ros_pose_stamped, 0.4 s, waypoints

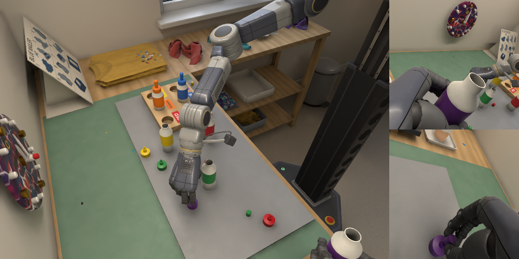R 644 63 56, 2 2 -100, 65 76 3, 3, tips 14 37 124, 24 59 125, 6 52 124, -10 43 56, -22 42 51. L 522 373 260, -30 -82 -49, -94 34 0, 19, tips 16 -27 124, 24 -59 125, 7 -63 124, -10 -43 56, -22 -42 51. Base. Camera 805 423 731, -31 -63 -71, -89 45 -1
right_pose: {position: {x: 0.6444, y: 0.0633, z: 0.0562}, orientation: {x: 0.345, y: 0.939, z: 0.012, w: 0.004}}
right_gripper: {position: 0.0035}
right_thumb: {thumb_x: 0.0136, thumb_y: 0.0373, thumb_z: 0.1236}
right_index: {index_x: 0.0243, index_y: 0.0592, index_z: 0.1252}
right_middle: {middle_x: 0.0057, middle_y: 0.0524, middle_z: 0.1242}
right_ring: {ring_x: -0.0099, ring_y: 0.0432, ring_z: 0.0557}
right_little: {little_x: -0.0217, little_y: 0.0417, little_z: 0.0510}
left_pose: {position: {x: 0.5219, y: 0.3731, z: 0.2597}, orientation: {x: 0.496, y: -0.708, z: 0.289, w: 0.412}}
left_gripper: {position: 0.0194}
left_thumb: {thumb_x: 0.0155, thumb_y: -0.0266, thumb_z: 0.1239}
left_index: {index_x: 0.0243, index_y: -0.0594, index_z: 0.1250}
left_middle: {middle_x: 0.0065, middle_y: -0.0626, middle_z: 0.1242}
left_ring: {ring_x: -0.0101, ring_y: -0.0432, ring_z: 0.0558}
left_little: {little_x: -0.0222, little_y: -0.0420, little_z: 0.0508}
base: {forward: 0.0000, left: 0.0000, turn_left: 0.000}

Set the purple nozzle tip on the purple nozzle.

right_pose: {position: {x: 0.6434, y: 0.0624, z: 0.0518}, orientation: {x: 0.345, y: 0.939, z: 0.009, w: 0.003}}
right_gripper: {position: 0.0096}
right_thumb: {thumb_x: 0.0136, thumb_y: 0.0343, thumb_z: 0.1236}
right_index: {index_x: 0.0243, index_y: 0.0622, index_z: 0.1252}
right_middle: {middle_x: 0.0058, middle_y: 0.0554, middle_z: 0.1242}
right_ring: {ring_x: -0.0100, ring_y: 0.0435, ring_z: 0.0554}
right_little: {little_x: -0.0210, little_y: 0.0408, little_z: 0.0519}
left_pose: {position: {x: 0.5226, y: 0.3732, z: 0.2593}, orientation: {x: 0.496, y: -0.707, z: 0.289, w: 0.412}}
left_gripper: {position: 0.0038}
left_thumb: {thumb_x: 0.0170, thumb_y: -0.0376, thumb_z: 0.1218}
left_index: {index_x: 0.0233, index_y: -0.0537, index_z: 0.1235}
left_middle: {middle_x: 0.0061, middle_y: -0.0568, middle_z: 0.1217}
left_ring: {ring_x: -0.0103, ring_y: -0.0435, ring_z: 0.0558}
left_little: {little_x: -0.0215, little_y: -0.0412, little_z: 0.0515}
